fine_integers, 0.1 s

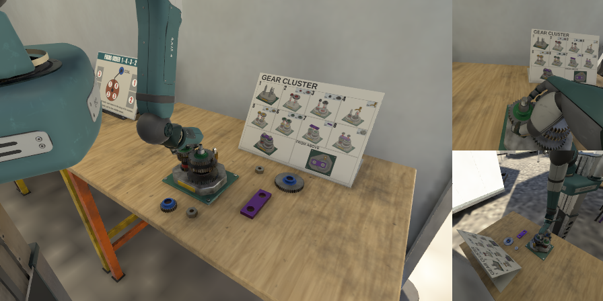R 340 317 114, -6 57 -82, 99 11 0, 35, tips 16 13 125, 15 81 126, 6 44 63. Base. Camera 174 -351 529, 35 77 -53, 90 -43 -2
33959,31690,11436,-17528,-19627,-5534,3460,1625,1304,12464,1528,8083,12554,615,4445,6287,0,0,0

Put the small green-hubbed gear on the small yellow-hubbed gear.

33987,31620,11459,-17550,-19627,-5542,2090,1648,1500,12465,1530,7887,12554,616,4450,6283,5,0,-1
